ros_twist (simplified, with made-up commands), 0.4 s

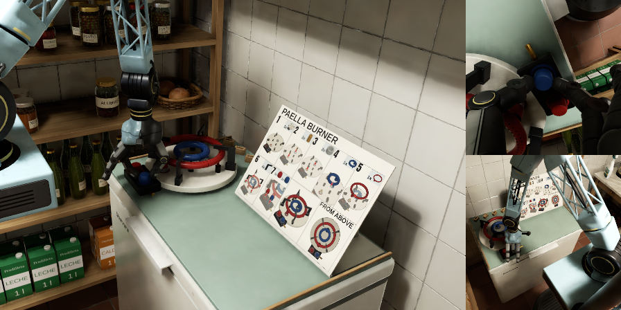R 495 228 924, 1 0 -100, -86 51 -1, 27, tips 0 -26 175, 30 106 170, 0 24 178, -30 106 171. Base. Camera 20 -906 1623, 51 73 -46, 83 -55 5

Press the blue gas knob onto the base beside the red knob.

twist: {linear: {x: 0.001, y: 0.001, z: 0.002}, angular: {x: 0.00, y: 0.00, z: 0.00}}
gripper: {position: 0.025}
thumb: {thumb_x: 0.000, thumb_y: -0.008, thumb_z: 0.003}
index: {index_x: 0.000, index_y: 0.007, index_z: -0.005}
middle: {middle_x: 0.000, middle_y: 0.008, middle_z: 0.004}
ring: {ring_x: 0.000, ring_y: 0.005, ring_z: -0.004}
cmd_vel: {linear: {x: 0.000, y: 0.000}, angular: {z: 0.000}}
